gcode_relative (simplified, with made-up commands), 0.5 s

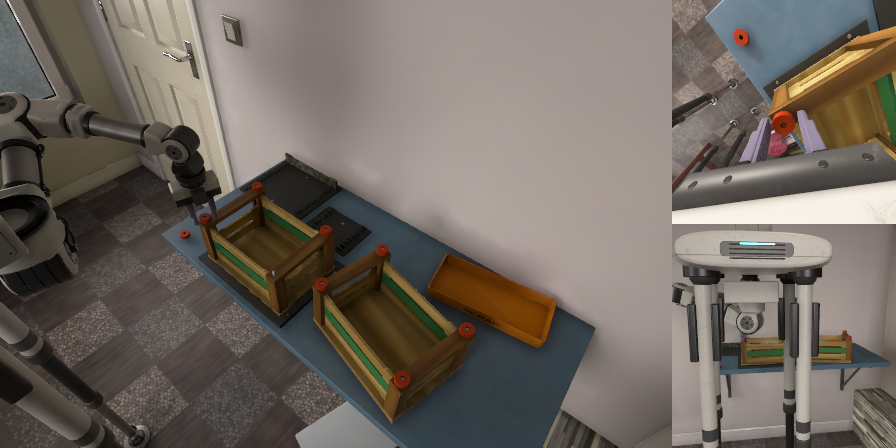R 587 24 162, 0 -1 -100, 94 -33 0, 38. Base. Camera 243 -721 873, 54 46 -70, 65 -76 1

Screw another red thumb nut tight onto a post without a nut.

G91 G1 X-0.1 Y-0.3 Z0.1 A0.0 B-0.1 C5.9 S0.0
